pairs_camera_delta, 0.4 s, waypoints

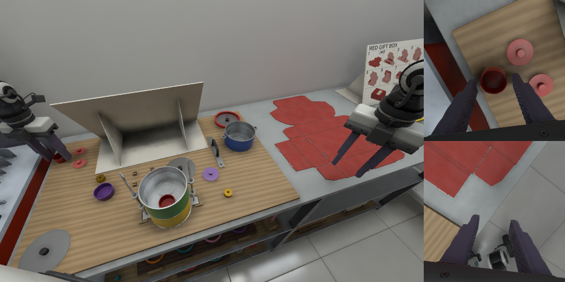R 380 69 482, 0 71 71, 71 50 -50, 49. L -569 57 640, 1 70 71, 100 -3 2, 58. Base. Head 13 45. Camera 530, 0 -71 -71

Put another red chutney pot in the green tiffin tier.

R: position x=+0 y=+0 z=+0 | L: position x=+0 y=+0 z=+0 rotation rx=+0.0 ry=+0.2 rz=+0.2 grip=-7 | base forward=+0 left=+0 turn_left=+0.0
